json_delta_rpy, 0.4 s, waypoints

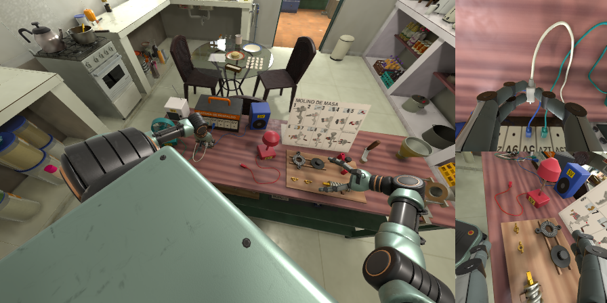R 625 -79 146, 0 77 -64, 92 25 30, 126, tips 0 -75 146, 12 74 147, -12 74 147. L 398 489 74, 20 14 -97, -53 85 2, 9, tips 0 13 145, 12 -14 146, -12 -13 147. Base. Camera 105 50 772, 41 38 -83, 68 -73 0

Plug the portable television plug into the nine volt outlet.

{"right": {"position": {"x": -0.1, "y": -0.5, "z": -0.2}, "rotation": {"roll": 0.1, "pitch": 0.0, "yaw": 0.0}}, "left": {"position": {"x": 90.4, "y": 16.3, "z": 10.4}, "rotation": {"roll": 4.4, "pitch": -2.5, "yaw": -0.4}, "grip": 0.00, "thumb": {"thumb_x": 0.0, "thumb_y": -28.5, "thumb_z": -16.3}, "index": {"index_x": 0.0, "index_y": 23.9, "index_z": -11.0}, "middle": {"middle_x": 0.0, "middle_y": 23.9, "middle_z": -11.9}}, "base": {"forward": 0.1, "left": -0.2, "turn_left": 0.0}}
